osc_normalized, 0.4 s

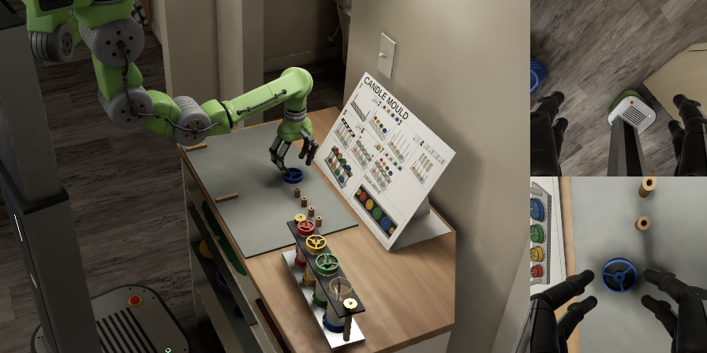R 539 -236 63, 0 0 -100, -100 7 0, 57, tips 19 -37 146, 18 36 146, -18 37 146, -18 -36 146. L 363 479 249, 0 0 -100, 61 -79 0, 126, tips 18 74 147, 18 -74 147, -18 -74 147, -18 74 147. Base. Camera -372 -1475 1200, 44 66 -61, 84 -55 0

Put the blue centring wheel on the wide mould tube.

[-0.008, -0.005, -0.161, 0.011, -0.006, -0.014, 0.09, 0.000, 0.000, 0.000, 0.000, 0.000, 0.000, 0.000, 0.000, 0.000, 0.000, 0.000, 0.000, 0.000, 0.000, 0.000, 0.000, 0.000, 0.000, -1.00, 0.000, 0.000, 0.000, 0.000, 0.000, 0.000, 0.000, 0.000, 0.000, 0.000, 0.000, 0.000, 0.000, 0.000, 0.000]
